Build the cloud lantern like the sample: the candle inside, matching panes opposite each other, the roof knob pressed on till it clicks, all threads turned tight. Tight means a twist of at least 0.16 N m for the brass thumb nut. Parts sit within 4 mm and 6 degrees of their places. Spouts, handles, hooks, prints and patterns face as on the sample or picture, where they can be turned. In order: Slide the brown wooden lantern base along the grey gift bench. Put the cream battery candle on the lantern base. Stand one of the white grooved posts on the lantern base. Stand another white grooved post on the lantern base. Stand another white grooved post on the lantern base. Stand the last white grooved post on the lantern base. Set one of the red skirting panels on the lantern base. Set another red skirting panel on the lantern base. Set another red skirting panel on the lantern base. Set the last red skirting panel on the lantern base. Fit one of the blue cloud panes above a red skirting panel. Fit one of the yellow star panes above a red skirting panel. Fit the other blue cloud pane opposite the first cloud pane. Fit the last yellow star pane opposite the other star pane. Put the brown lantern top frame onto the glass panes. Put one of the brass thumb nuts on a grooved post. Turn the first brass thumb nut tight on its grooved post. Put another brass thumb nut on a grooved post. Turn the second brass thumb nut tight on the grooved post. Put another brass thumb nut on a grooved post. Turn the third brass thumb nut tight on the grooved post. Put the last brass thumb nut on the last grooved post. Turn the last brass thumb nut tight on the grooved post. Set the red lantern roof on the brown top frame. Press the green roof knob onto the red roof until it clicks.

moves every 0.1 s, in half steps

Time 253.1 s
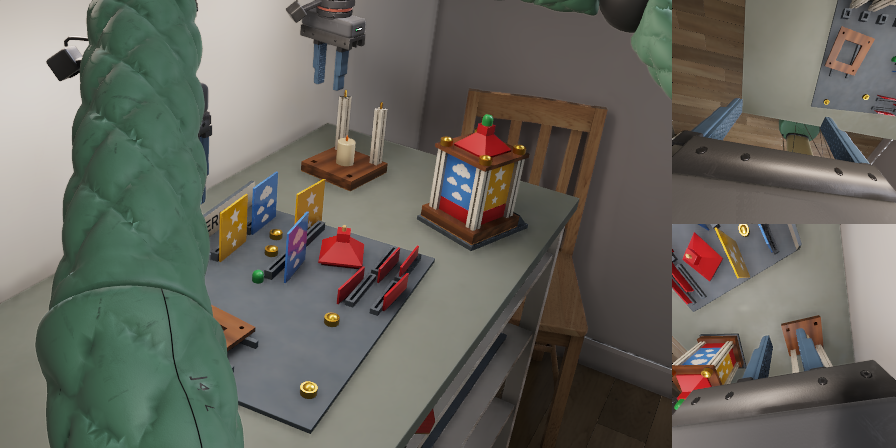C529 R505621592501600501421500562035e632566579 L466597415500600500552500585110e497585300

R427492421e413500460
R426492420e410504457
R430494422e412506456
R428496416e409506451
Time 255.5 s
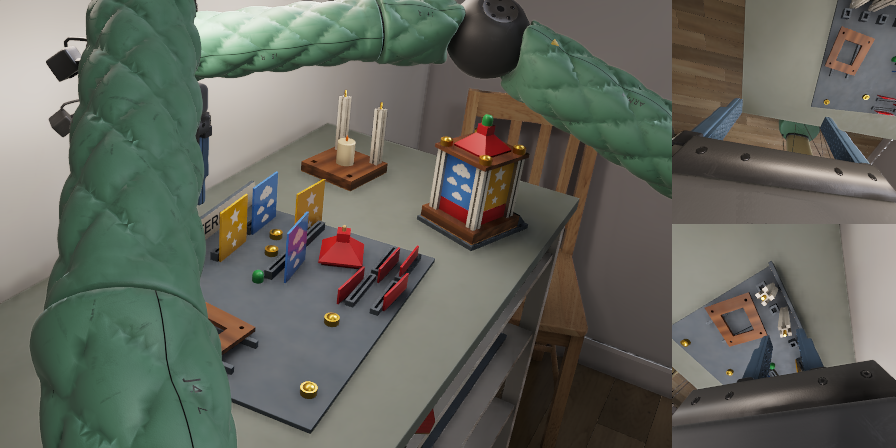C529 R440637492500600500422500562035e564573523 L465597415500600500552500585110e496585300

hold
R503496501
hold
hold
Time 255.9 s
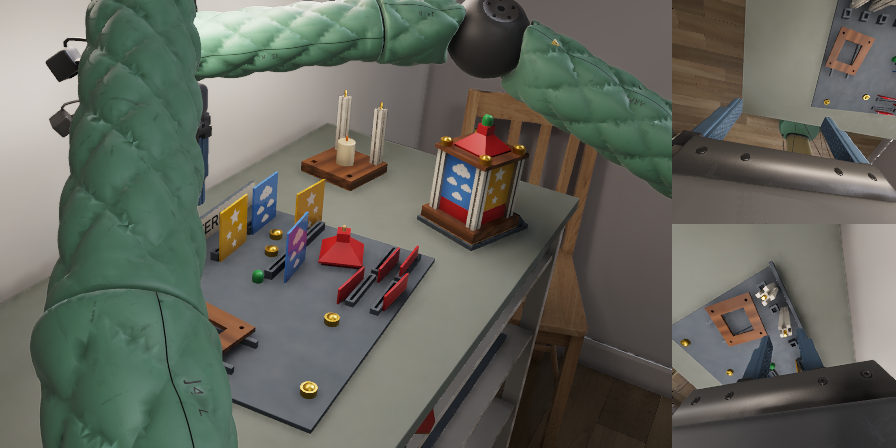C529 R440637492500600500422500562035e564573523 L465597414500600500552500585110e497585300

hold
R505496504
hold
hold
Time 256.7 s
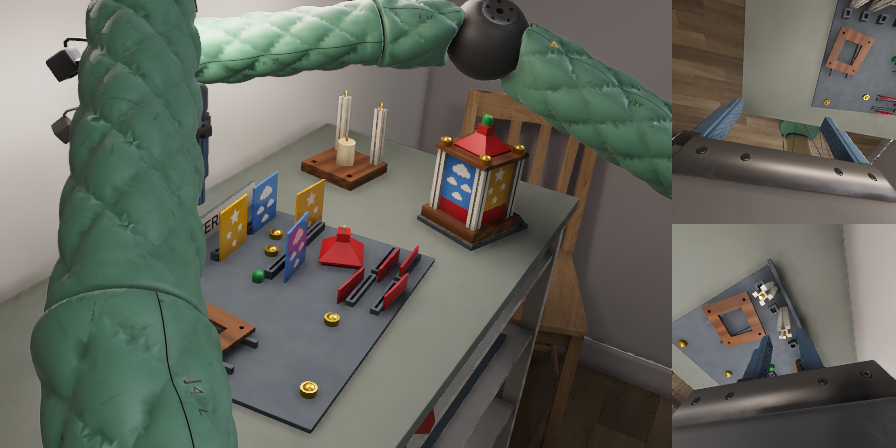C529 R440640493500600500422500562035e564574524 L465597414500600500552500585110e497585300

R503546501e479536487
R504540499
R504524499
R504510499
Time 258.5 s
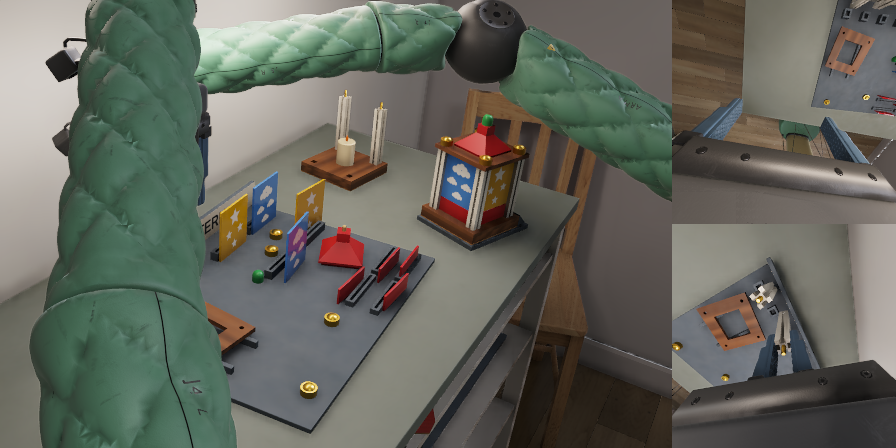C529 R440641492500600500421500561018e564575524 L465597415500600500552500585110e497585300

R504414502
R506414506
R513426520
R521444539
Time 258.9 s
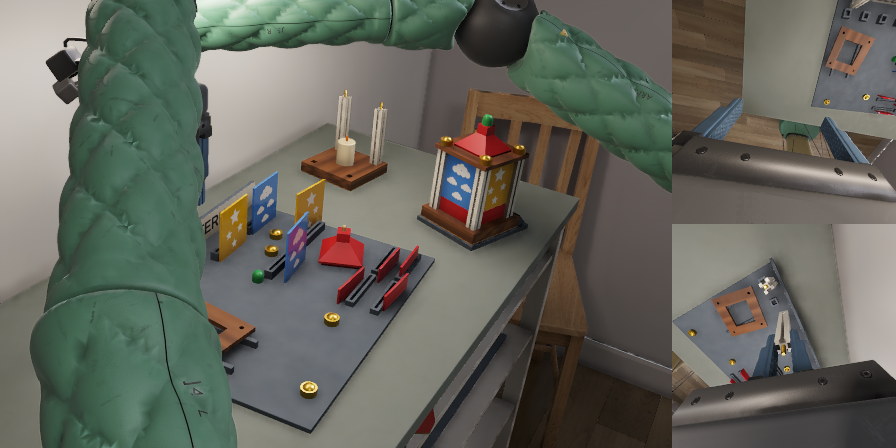C529 R442625495500600500421500561018e566569523 L465597414500600500552500585110e496585300

R531464564e513494520
R541482578
R547490591
R548494593
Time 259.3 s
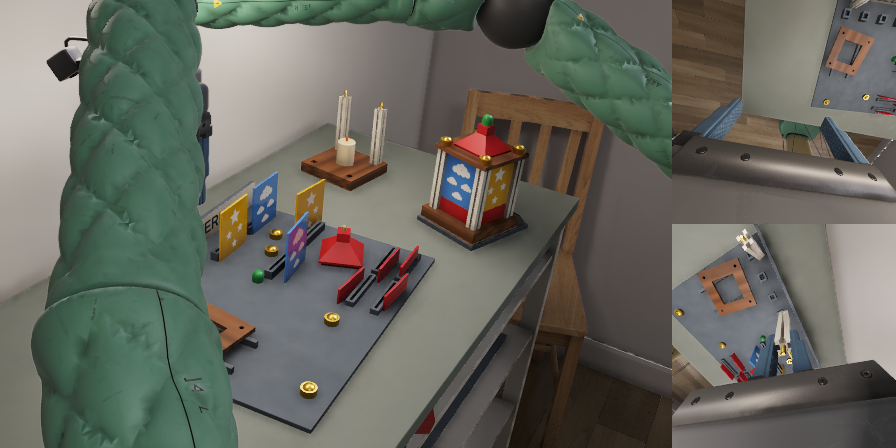C529 R450622513500600500421500561018e575564534 L466597415500600500552500585110e496585300

R549496597
R549498595
R549498595e528512541
R550498599e530512540
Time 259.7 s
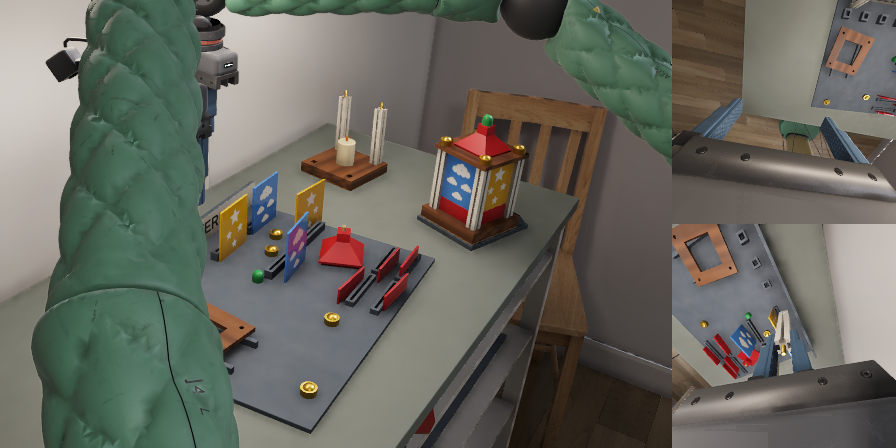C529 R460622534500600500421500561018e586564547 L465597415500600500552500585110e497585300

R549500597e530516540
R549502597
R548502596
R548504593
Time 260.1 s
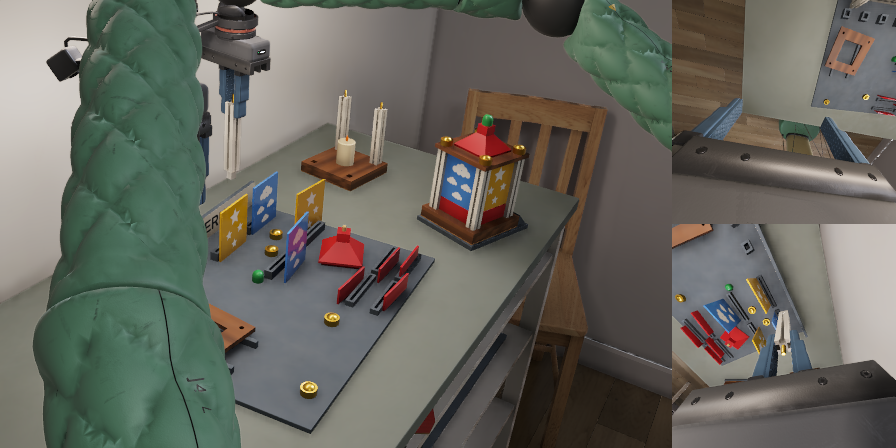C529 R470623555500600500421500561018e597565558 L465597415500600500552500585110e497585300

R549504595
R549504595e523520528
R549506595
R548506596
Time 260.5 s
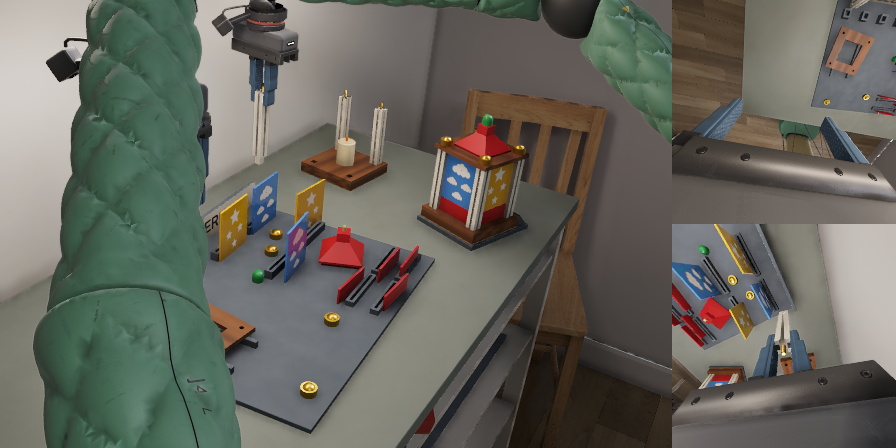C529 R480625576500600500421500561018e607567567 L465597414500600500552500585110e497585300

R548508596
R549510595
R549512595e513524520
R548514593
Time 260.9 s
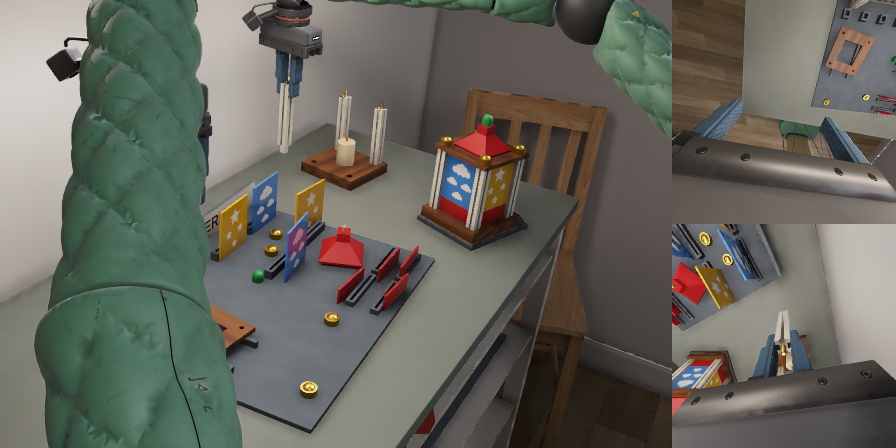C529 R490628597500600500421500561018e616571574 L465597415500600500552500585110e497585300

R547514594
R547520591
R547526591
R543532582e496534512
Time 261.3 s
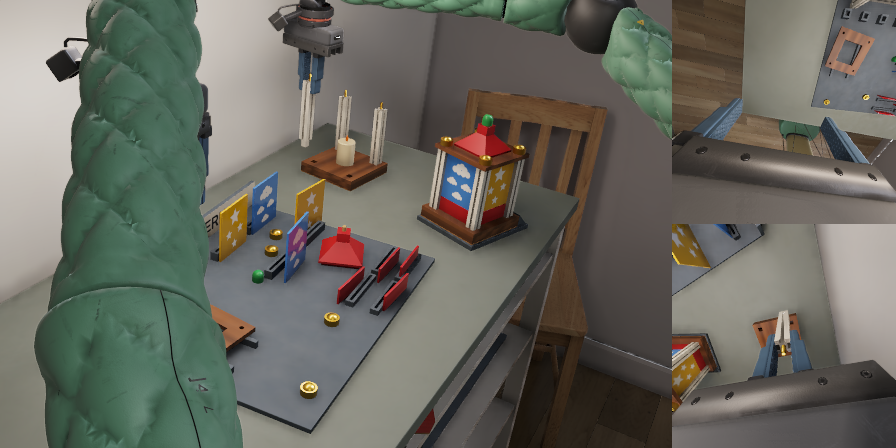C529 R500633617500600499421500561018e622576579 L465597415500600500552500585110e497585300

R534538564
R525538544
R512530521
R504520507
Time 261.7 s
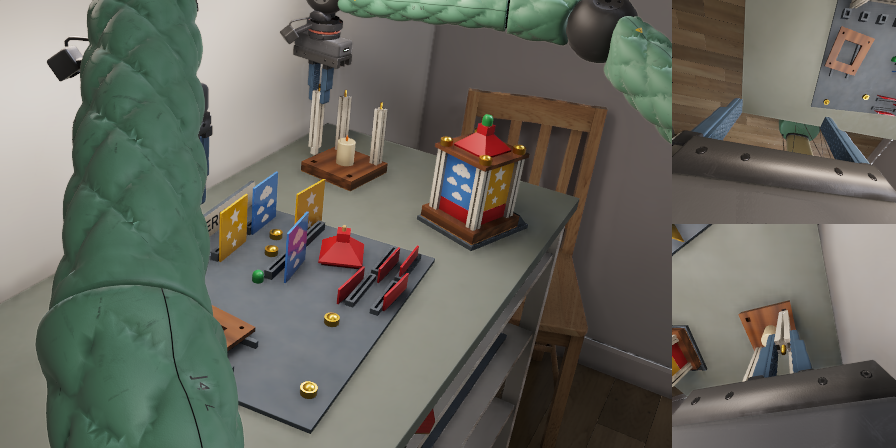C529 R504641625500600500421500561018e624581582 L466597415500600500552500585110e497585300

R502510499
hold
R504496499
R504496499
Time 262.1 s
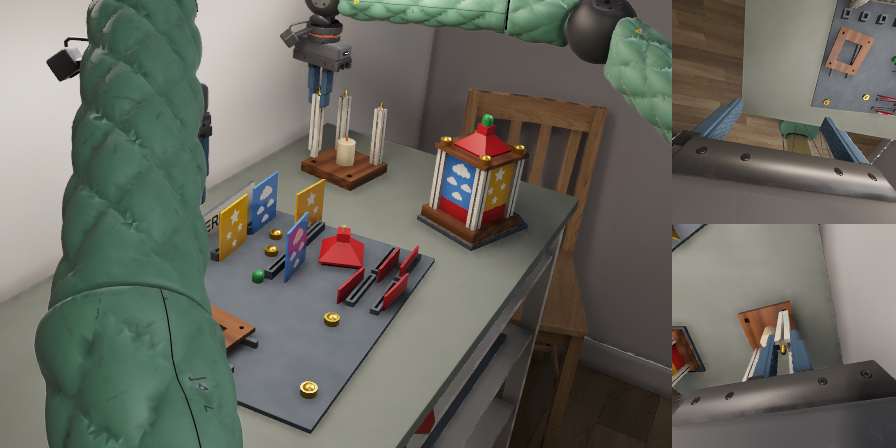C529 R504642625500600500421500561018e624581582 L466597415500600500552500585110e497585300

hold
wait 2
R502498496
hold
hold
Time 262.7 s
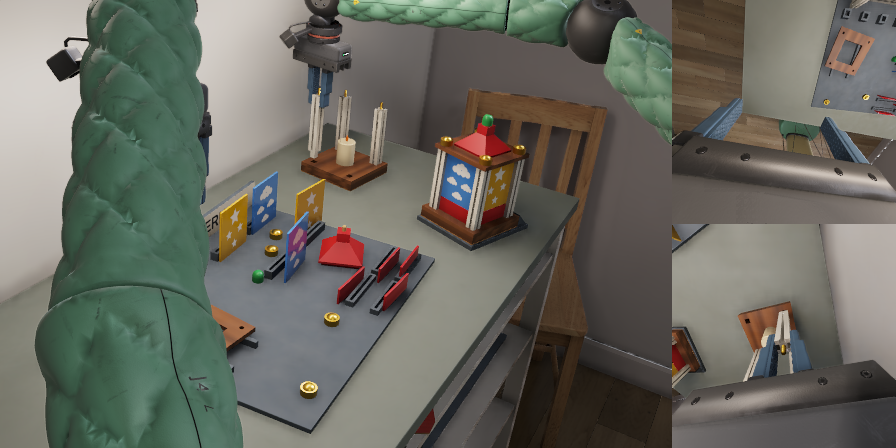C529 R504642625500600500421500561018e624581582 L465597415500600500552500585110e497585300

hold
hold
R502496499
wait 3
R506504501
R506510501
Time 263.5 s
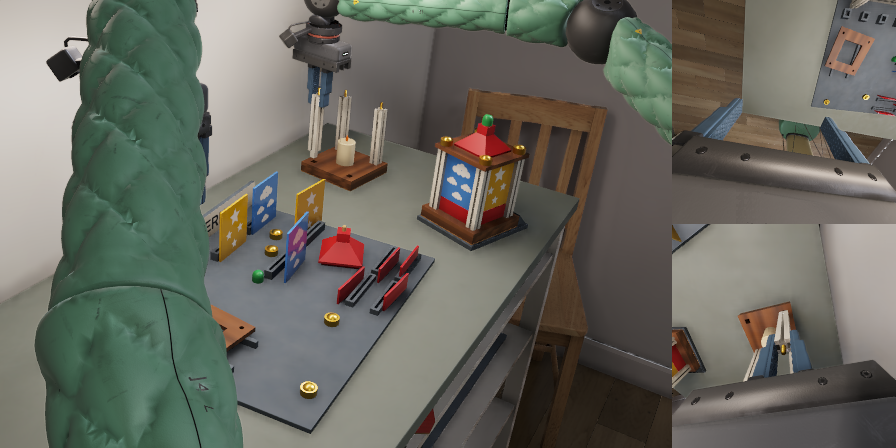C529 R504643625500600500421500561018e624582582 L465597415500600500552500585110e497585300

R504512502
R503510501
R502510499
R503508498
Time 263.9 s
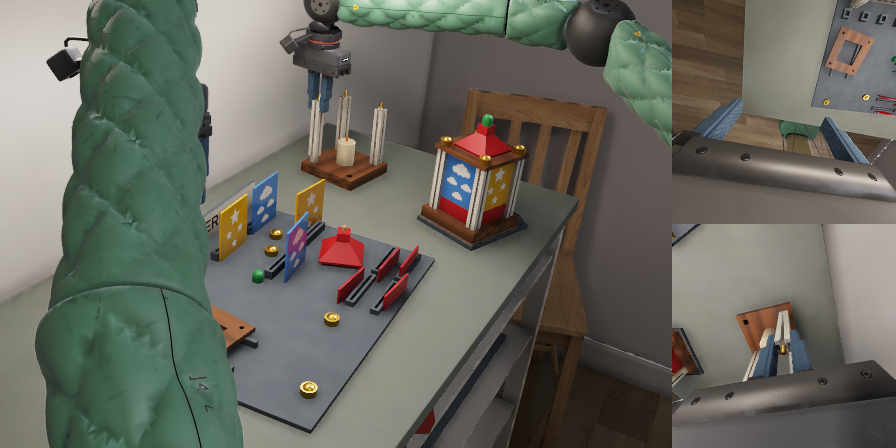C529 R504645625500600500421500561018e624583583 L466597415500600500552500585110e497585300

hold
R503508501
hold
hold
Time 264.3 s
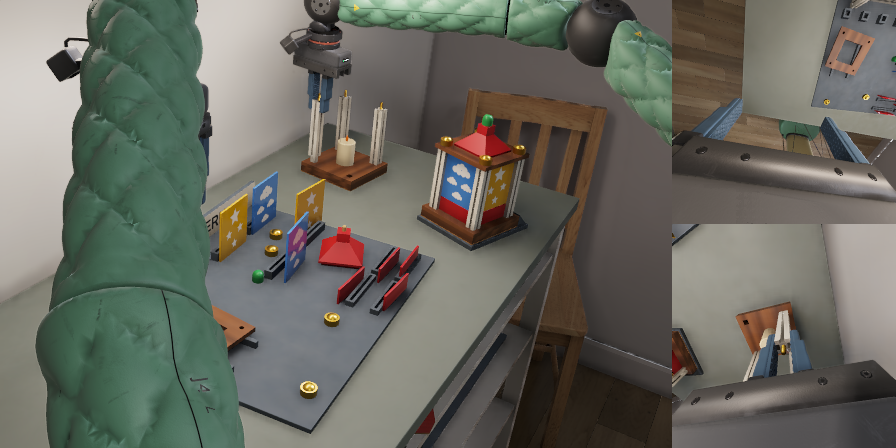C529 R504645625500600500421500561018e624583583 L466597415500600500552500585110e497585300

R502514499500498500500
R502520499
R503530501
R503540501
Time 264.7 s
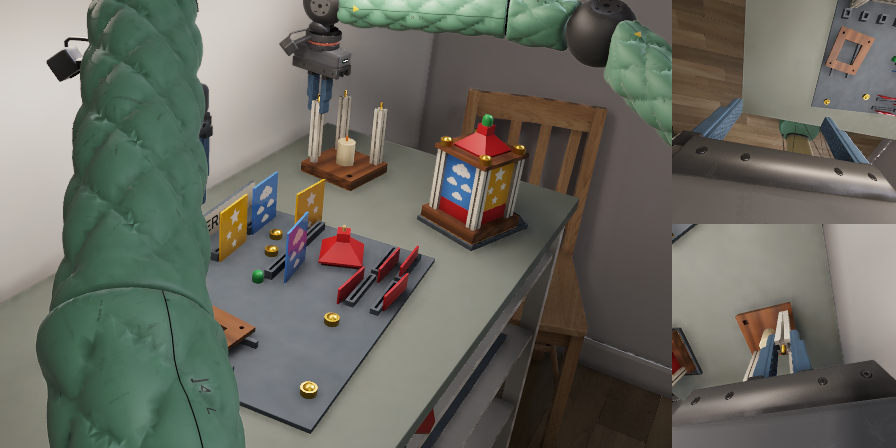C529 R504646625500600501421500561018e624583583 L466597414500600500552500585110e497585300

R501548502
R501556502
R502560503
R502558503
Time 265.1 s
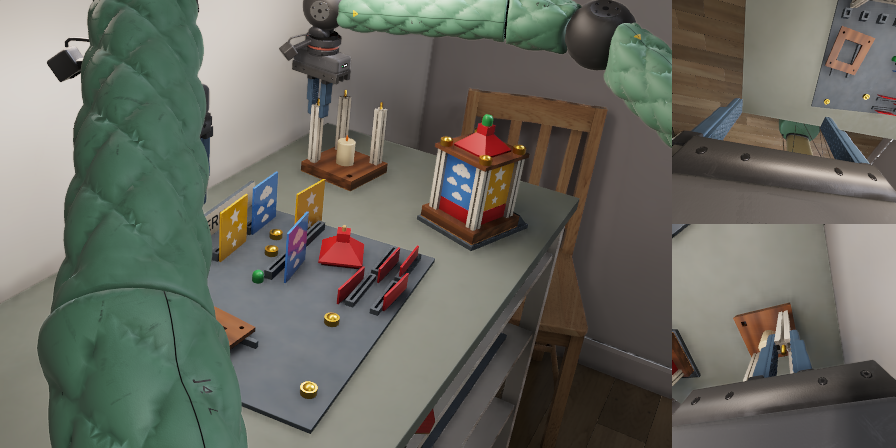C529 R504648625500600501421500561018e623585583 L466597414500600500552500585110e496585301

R504550502
hold
hold
R504522499e485508496
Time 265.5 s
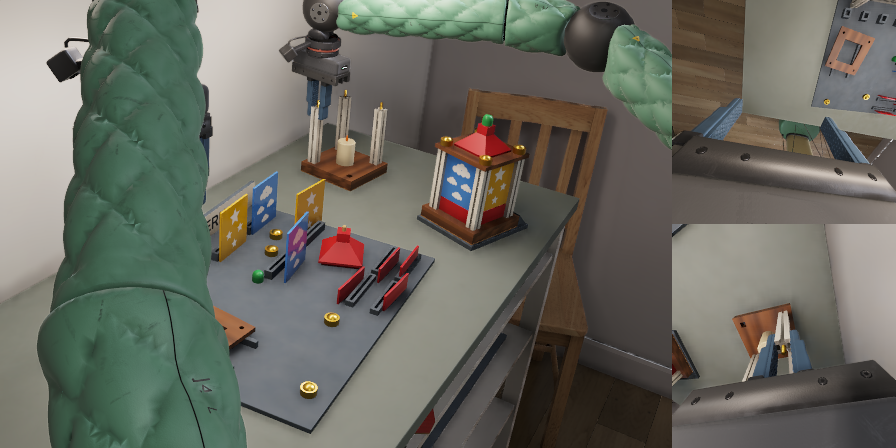C529 R504649625500600500421500561018e623586583 L466597414500600500552500585110e496585301

R504502499499500498514
R503496498
hold
hold
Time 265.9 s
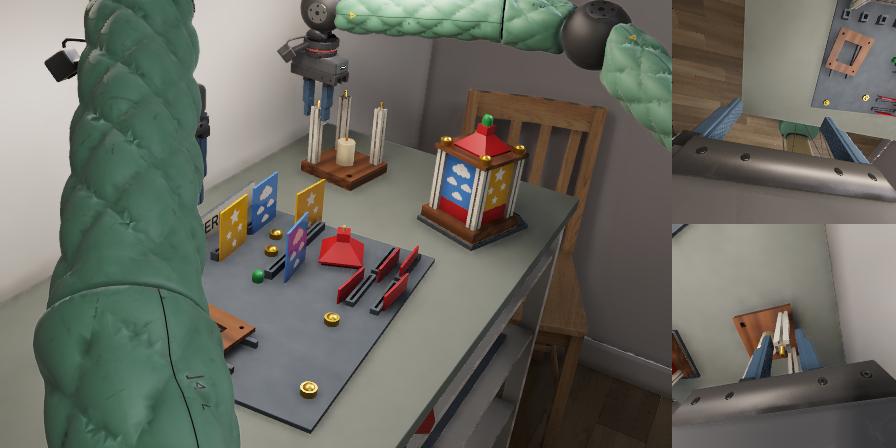C529 R503649625501600500421501561032e623584582 L465598415500600500552500585110e496586300

hold
hold
hold
hold
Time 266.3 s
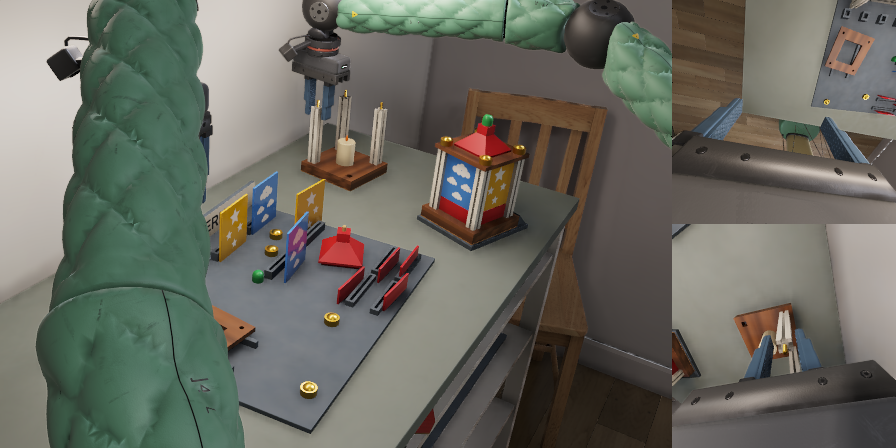C529 R504649625501600500421501561032e624584583 L466597415500600500552500585110e497585300

hold
hold
hold
R506498501
hold
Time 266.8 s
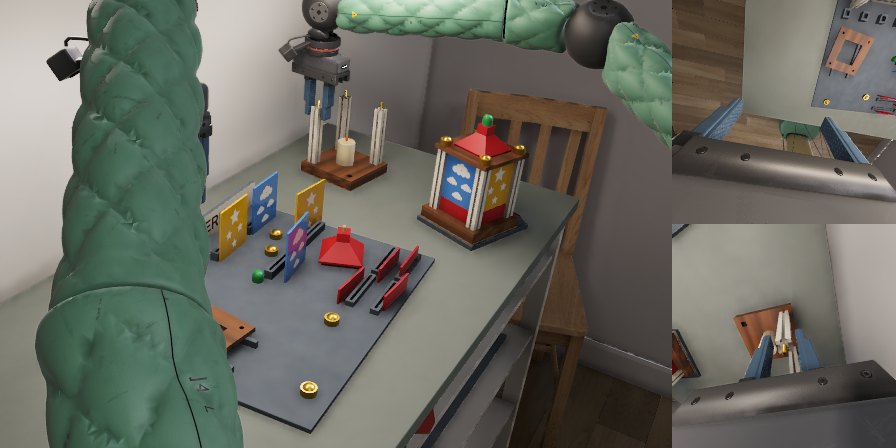C529 R504649625501600500421501561032e624584583 L466597415500600500552500585110e497585300

R503498501
hold
hold
R504488499
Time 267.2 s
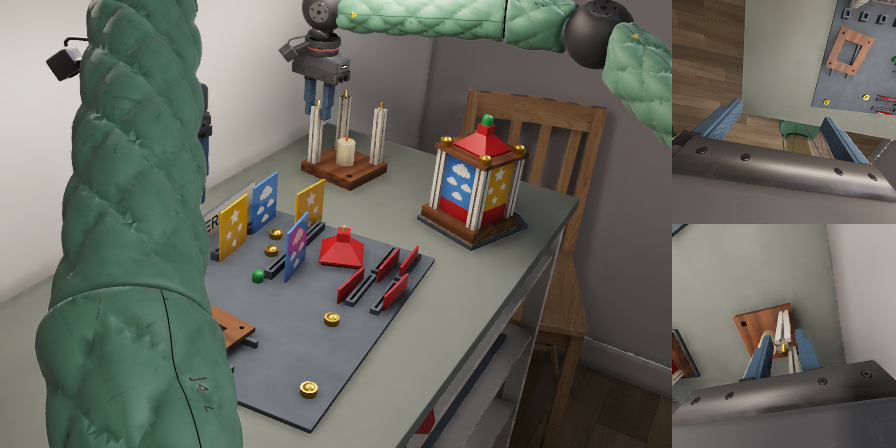C529 R504649625501600500421501561032e624584583 L465597415500600500552500585110e497585300

R503474498
R498458489500498500500
R490448475500496500503
R480444453500496500500
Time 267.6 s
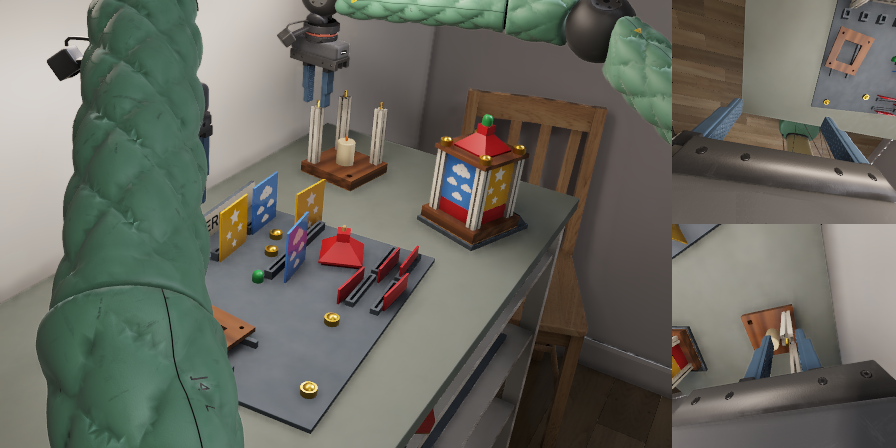C529 R502640621501600500420501559035e623581581 L466597415500600500552500585110e497585300

R471450433500496500500
R463460416500494500500e454482471
R457468404500492500500
R455476402500492500500
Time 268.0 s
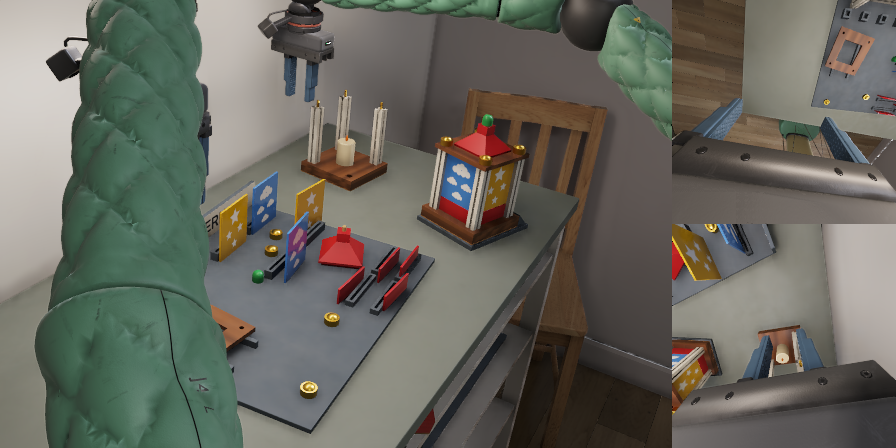C529 R493632602501600500417501555035e619575577 L465597415500600500552500585110e497585300

R456480399500492500500
R458482403498494501500e446494467
R457484401498494501500e444494463
R456484399500494500500e437498461
